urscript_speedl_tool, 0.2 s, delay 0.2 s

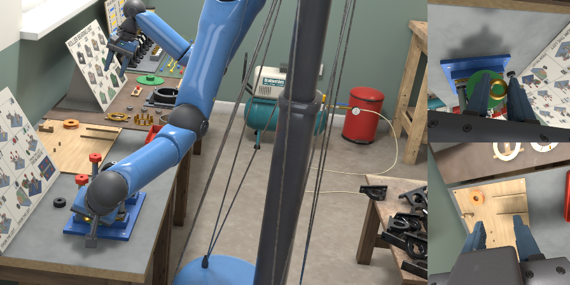R -288 607 1882, -28 96 2, 95 28 -11, 44. L -230 732 1135, -32 72 62, -92 -39 -3, 28. Base. Camera 832, 4 41 91, 100 -9 0

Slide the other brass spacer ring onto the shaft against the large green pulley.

speedl(in_tool([0.000, 0.000, 0.000, 0.00, 0.00, 0.00]), a=5) # right
rq_move(136) # right
speedl(in_tool([-0.002, -0.010, 0.027, -0.05, 0.01, 0.11]), a=5) # left
rq_move(254) # left
set_base([0.000, 0.000, 0.00])
